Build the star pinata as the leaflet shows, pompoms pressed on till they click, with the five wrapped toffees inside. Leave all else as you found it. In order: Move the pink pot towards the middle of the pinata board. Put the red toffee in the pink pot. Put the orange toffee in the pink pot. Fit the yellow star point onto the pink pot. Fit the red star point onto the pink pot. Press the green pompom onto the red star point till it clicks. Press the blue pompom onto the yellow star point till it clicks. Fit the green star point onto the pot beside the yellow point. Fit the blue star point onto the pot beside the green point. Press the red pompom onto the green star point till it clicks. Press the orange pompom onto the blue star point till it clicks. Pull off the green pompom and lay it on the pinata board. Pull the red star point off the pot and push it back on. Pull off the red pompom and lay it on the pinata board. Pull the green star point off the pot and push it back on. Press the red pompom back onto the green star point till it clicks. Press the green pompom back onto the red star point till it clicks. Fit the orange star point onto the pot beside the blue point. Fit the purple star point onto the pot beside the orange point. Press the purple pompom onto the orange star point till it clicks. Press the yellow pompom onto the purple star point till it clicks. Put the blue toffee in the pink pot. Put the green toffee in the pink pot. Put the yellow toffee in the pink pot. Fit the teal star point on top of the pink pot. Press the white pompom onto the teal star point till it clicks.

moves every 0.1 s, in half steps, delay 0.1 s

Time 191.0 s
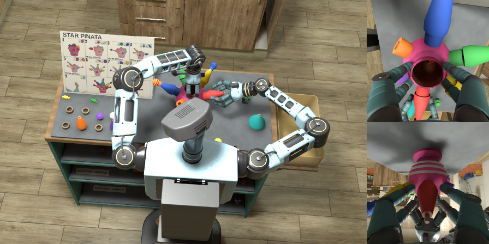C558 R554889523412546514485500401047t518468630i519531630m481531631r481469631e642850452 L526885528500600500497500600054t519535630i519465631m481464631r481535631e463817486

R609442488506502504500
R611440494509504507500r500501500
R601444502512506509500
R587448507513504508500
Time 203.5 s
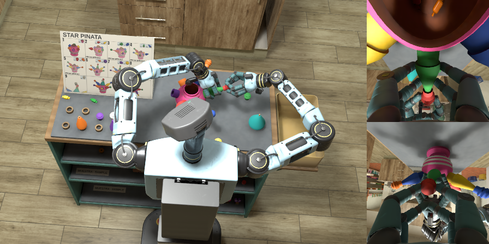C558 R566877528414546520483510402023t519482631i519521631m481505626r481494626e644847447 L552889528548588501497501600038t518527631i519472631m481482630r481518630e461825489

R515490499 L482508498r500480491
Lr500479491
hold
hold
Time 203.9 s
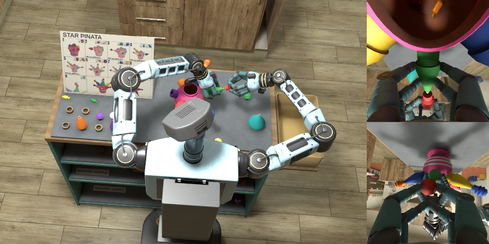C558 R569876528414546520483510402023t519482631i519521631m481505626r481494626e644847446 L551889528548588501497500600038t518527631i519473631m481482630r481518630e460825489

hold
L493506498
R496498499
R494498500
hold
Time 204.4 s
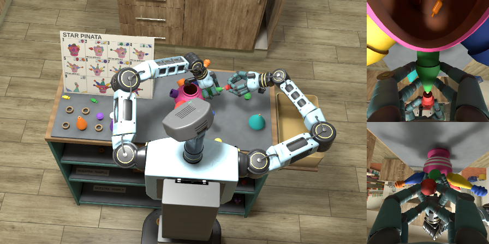C558 R568876528414546520483510402023t519482631i519521631m481505626r481494626e644847447 L551889528548588501497500600038t518527631i519473631m481482630r481518630e459825489

hold
hold
R506494498t500513495i500477491m500491496r500509496
R515490499t500504499i500492498m500497499r500503499
R532480499t500499500i500501500m500501500r500499500
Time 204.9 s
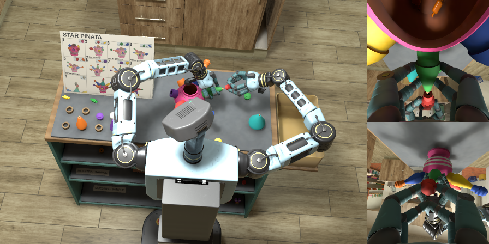C558 R569876529414546520483510402023t519482631i519522631m481506626r481494626e644847447 L551889528548588501497500600038t518527631i519473631m481482630r481518630e459825489

R542474499m500500499r500500499
R542474499t500501500i500499500
R532480499
R517488500m500499500r500501500
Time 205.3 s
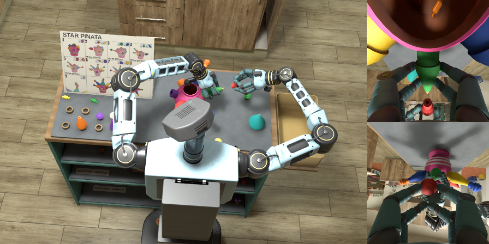C558 R575872529414546520483510402027t519480631i519524632m481507626r481493626e645847445 L551889528548588501497500600038t518527631i519473631m481482630r481518630e459825489

Rt500502499
Ri500497499
Rt500502499i500496499
hold
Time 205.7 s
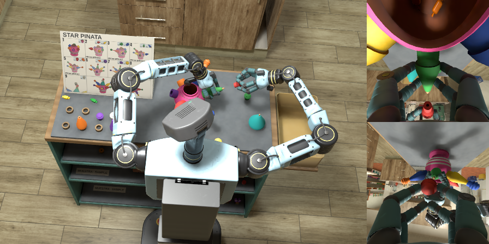C558 R577871529414546520483510402027t519481631i519524632m481507627r481493627e645847444 L551889528548588501497500600038t518527631i519473631m481482630r481518630e459825489

Rt500503500i500496499
R497496499i500495499 Lt500490497i500515496m500511496r500489496
R499488498501500497500t500503499 Lt500499500i500499500m500499500r500499500
R501490497500500494500t500503499 L495508498t500502500i500498500m500498500r500502500
R505504496500502489500 Lt500504500i500496500m500496500r500504500
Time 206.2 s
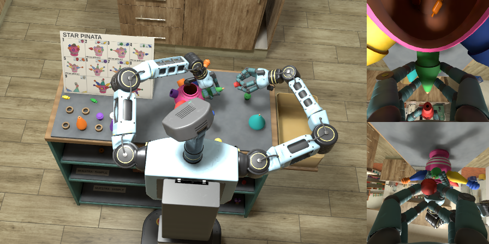C558 R577871529414547520483511402026t519481631i519524632m481507627r481493627e645847444 L551889528548588501497500600041t518528631i519471631m481480630r481519630e459825489

R507522495499502481500t500503499i500494498 L493500498t500510500i500491500m500486500r500516500
R509538495498504471500 L490486497t500524500i500476500m500470500r500532500
R511548494499504462500t500504499i500493498e497484503 L482464496t500519500i500481500m500472500r500528500
R510556492498506454500 L467440497501498502500t501511500i500488500m500482500r500518500
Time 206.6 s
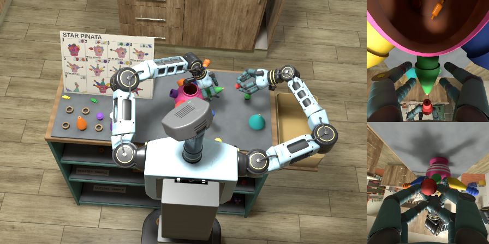C558 R579875529420557521483512402026t519481631i519523631m481507627r481493627e645846444 L550889528548588501497501600071t518544631i519457632m481462631r481538631e459825489

R509558495497506452500 L458430496500490506500m500493500
R508560493497508450500 L458436496498478513500
R509562495497508450500i500493498 L462450495497468520500
R509562495499508449500i500492498 L464462496496462525500
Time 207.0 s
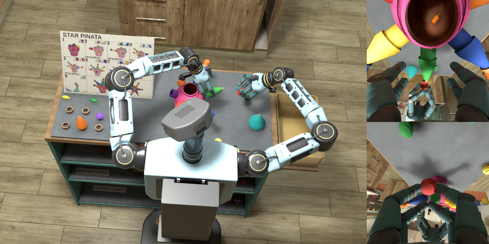C558 R581885528439576522483515403026t519481631i519523631m481507627r481493627e644843444 L543879528544590504490500599083t519550631i519450631m481450631r481550631e455819486

R509562495499508449500t500505498 L466466495495458527500
R507562495499508449500 L464470496494458525500
R505562496497510450500 L462472495492458526500
R503564497497510450500i500491498e471474544 L460474495490458525500
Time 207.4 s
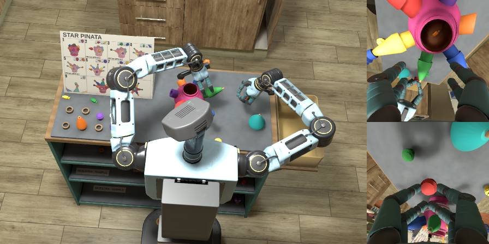C558 R584896527464590523483518403025t519481630i519523631m481507627r481493627e643841448 L538874528528595510467500594083t519550631i519450631m481450631r481550631e458811481

R502560495497510452500t500505499e467472548 L458476496488458526500
R503556497499508456500e463474550 L458478496487458524500
R503550497499508462500 L458484496485460523500
R501550496498506467500i500491498 L458488496486460520500
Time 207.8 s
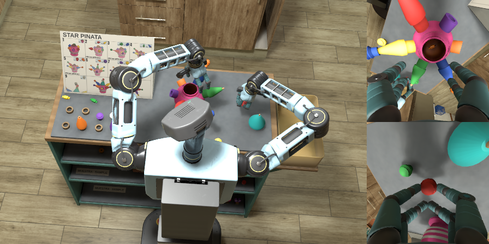C558 R585907527490597523483521404025t519481631i519523631m481507627r481493627e638837455 L531870527513599508445500584083t519550631i519450631m481450631r481550631e462807478

R501548496499506475500i500490498 L461500497485464518500
R499546496500504483500e486520526 L467514497488470515500
R499536498t500506498 L478526497491478510500
R499528498 L488532496494488506500
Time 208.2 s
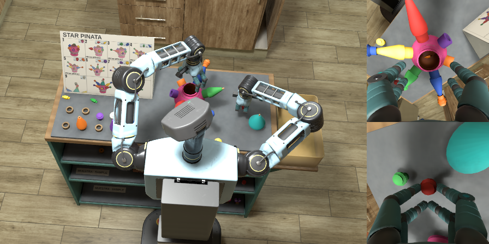C558 R586915527504597522483523404025t519481631i519523632m481507627r481493627e633836461 L525870527502600502430500571083t519550631i519450631m481450631r481550631e465806477

R499516498 L495528498e510506505
L497516497
Ri500489497
R499500496t500506498 L497500497
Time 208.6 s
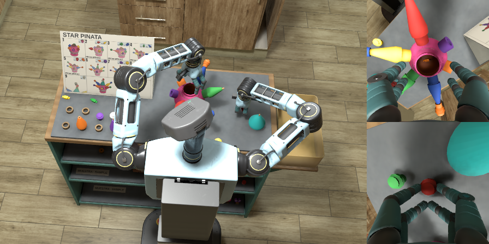C558 R586918527505597522483523404025t519481631i519523632m481507627r481493627e633839462 L524875527500600500427500568083t519550631i519450631m481450631r481550631e466807478

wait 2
Rt500507498i500489497
Rt500500499i500496498m500507501r500493501
Rt500490500i500505498m500520503r500480503 L499506498
R497498499t500487500i500507498m500522503r500479503 L500516500
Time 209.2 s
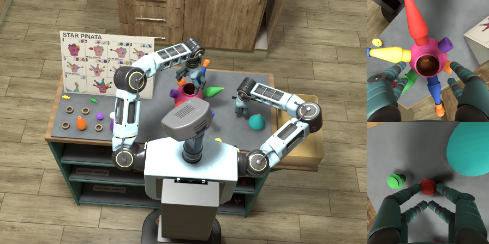C558 R586918527505597522483523404026t519480630i519522631m481510627r481490627e633839462 L524875527500600500427500568083t519550631i519450631m481450631r481550631e466807478

Rt500487500i500509499m500518503r500482503 L500530500502502499500
R497496499t500494501i500507501m500511502 L500540500e495520517
Rr500494501 L497542499e492524518
R499496496 L497536499e490526521
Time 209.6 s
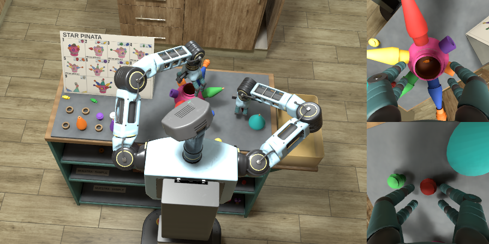C558 R586918527505597522483523404047t519467631i519531630m481530631r481470631e633839462 L524880527500600500428500569083t519550631i519450631m481450631r481550631e466808479

R498488494 L497526497e495518515
R497474492m500501500 L499518496e499512509
R496452489498496507500
R493436488499494515500
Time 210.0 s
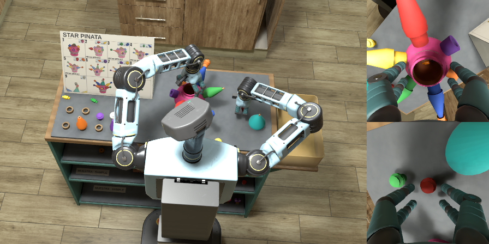C558 R586915526505597522483523404048t519467631i519532631m481532631r481468631e634838462 L524884527500600500428500569083t519550631i519450631m481450631r481550631e465811481

R494432489498490529500
R494438494498486537500
R493444498497484544500
R492446501496482546500
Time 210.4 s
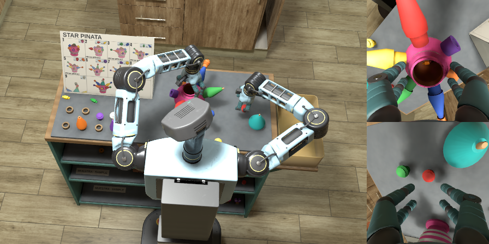C558 R584905525488597521486519403048t519467631i519532631m481532631r481468631e638838455 L524884527500600500428500569083t519550631i519450631m481450631r481550631e465811481

R491448503496482548500 L497500499
R489448504496484548500
R487448505494484549500
R486448507494486549500
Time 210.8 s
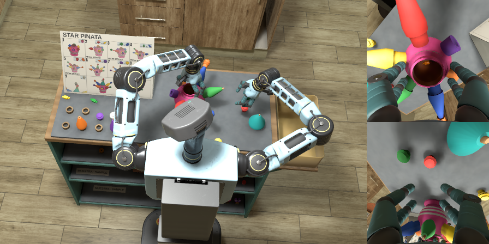C558 R582896526460590516491514401048t519467631i519532631m481532631r481468631e642842450 L524885527500600500428500569083t519550631i519450631m481450631r481550631e465812482

R486450507494486549500
R484450508494486549500
R482452509492488548500
R477454508492488548500
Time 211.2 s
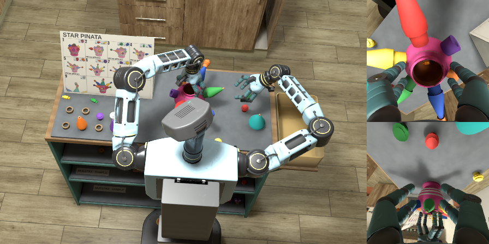C558 R580888527436576509496508400048t519467631i519532631m481532631r481468631e642844450 L524885527500600500428500569083t519550631i519450631m481450631r481550631e465812482

R473458508490488548500
R468464505491490546500e487512524
R461476504491492539500
R454490502494494530500
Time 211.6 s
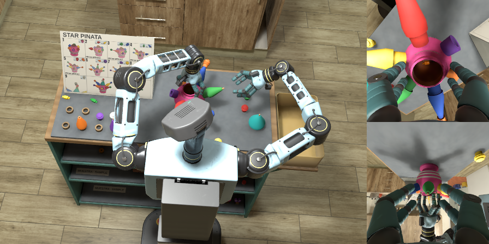C558 R575881528418557500501502400048t519467631i519532631m481532631r481468631e641847453 L524885527500600500428500569083t519550631i519450631m481450631r481550631e465812481

R455502499496496518500
R461508499
R476508498499500504500
hold
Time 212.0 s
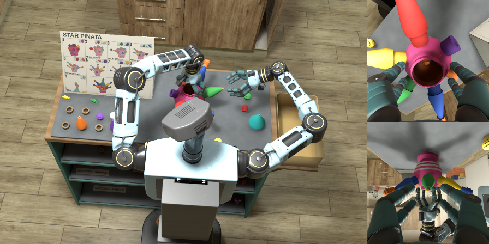C558 R568881529412548497503500400048t519467631i519532631m481532631r481468631e639848457 L524885528500600500428500569083t519550631i519450631m481450631r481550631e465812481

hold
R497498497
hold
hold
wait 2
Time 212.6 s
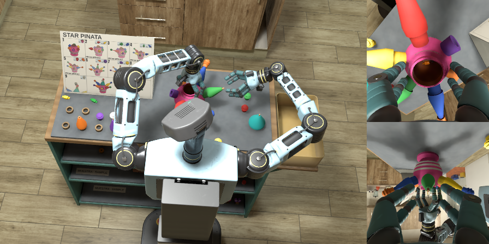C558 R568881529412547497503500400048t519467631i519532631m481532631r481468631e639849457 L524885527500600500428500569083t519550631i519450631m481450631r481550631e465812481

R501498497
hold
hold
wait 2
R488504496 Lt500488500i500511500m500512500r500487500
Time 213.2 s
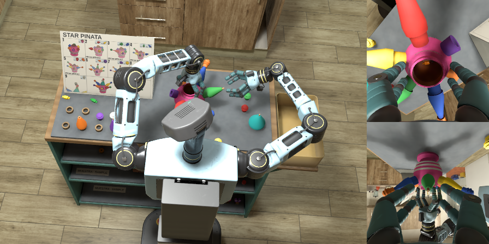C558 R568881529412547497503500400048t519467631i519532631m481532631r481468631e639849457 L524885527500600500428500569083t519550631i519450631m481450631r481550631e465812481

R475512496 L497500497
R452524496 Lt500489500i500511500m500512500r500488500
R434534494 Lt500494500i500511500m500511500r500490500
R423538494 L497500499t500495500i500505500m500505500r500495500
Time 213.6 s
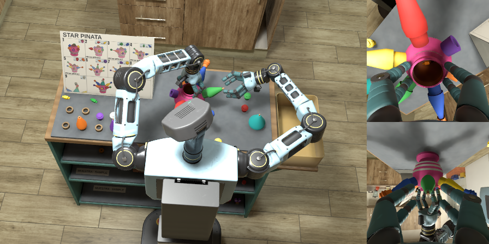C558 R564884528412547497503500400048t519467631i519532631m481532631r481468631e638849458 L524885527500600500428500569061t519538631i519461631m481461631r481538631e465812481

R425536493 Lt500495500i500505500m500499500r500501500
R437532495 Lt500496499i500506499m500508499r500493499
R449526495 Lt500491499i500515498m500517498r500484498
R463518497 L499504498t500487498i500522496m500524496r500477496
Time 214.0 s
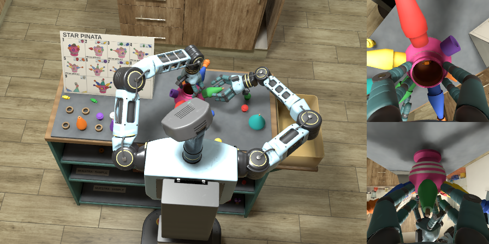C558 R552890528412547497503500400048t519467631i519532631m481532631r481468631e636851462 L524885527500600500428500569056t519536631i519463631m481462631r481536631e465812481

R475512496 L499508498r500479496
R484504497 L497512499m500522496
R493502498 L497516499i500520496
hold
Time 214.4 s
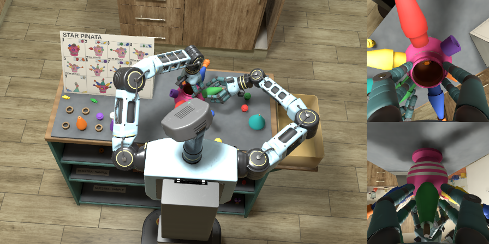C558 R548892528412547497503500400048t519467631i519532631m481532631r481468631e634852463 L524885527500600501428500569054t519535631i519465631m481464631r481535631e465812482

hold
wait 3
R499500503
hold
hold
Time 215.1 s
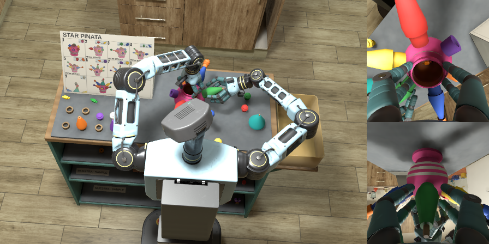C558 R548892528412547497503500400048t519467631i519532631m481532631r481468631e634852464 L524885527500600501428500569053t519535631i519465631m481464631r481535631e465812482

hold
R498500501t500506500i500494500m500494500r500506500
Rt500512500i500488500m500488500r500512500
Rt500513500i500488500m500488500r500512500
Rt500512500i500488500m500488500r500512500
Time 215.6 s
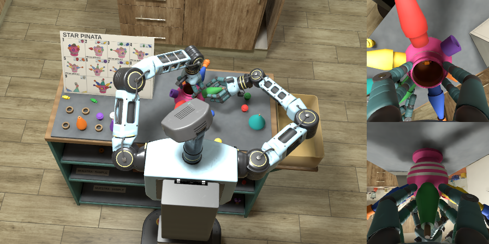C558 R548892528412547497503500400034t519475632i519525631m481525631r481475631e634852464 L524885527500600501428500569053t519535631i519465631m481464631r481535631e465812482

R497500499t500502499i500497499m500497499r500503499
Rt500504497i500492497m500491497r500509497
Rt500508495i500487494m500485494r500515494
Rt500509497m500486495r500515495
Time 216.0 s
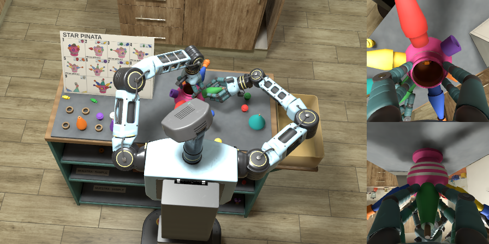C558 R548892528412547498503500400027t519478631i519521631m481522631r481477631e634852464 L524885527500600501428500569053t519535631i519465631m481464631r481535631e465812482

R498500501i500489496
hold
R502498499
R506496500
R509494501
R513492502t500509497i500487496m500485495r500516494
R517490500t500510497i500485495m500483494r500518494
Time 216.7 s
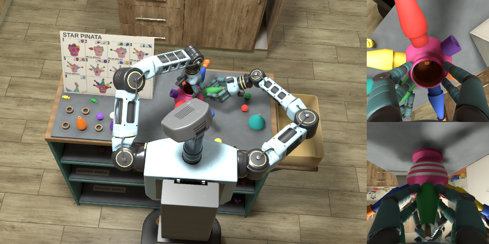C558 R548892528412547497503500400025t519479630i519520630m481522631r481478631e634853464 L524885527500600501428500569053t519535631i519465631m481464631r481535631e465812482

R520488501t499511496i500483494m500481493r500520492
R522488501
R524486502
R528484501e505486492
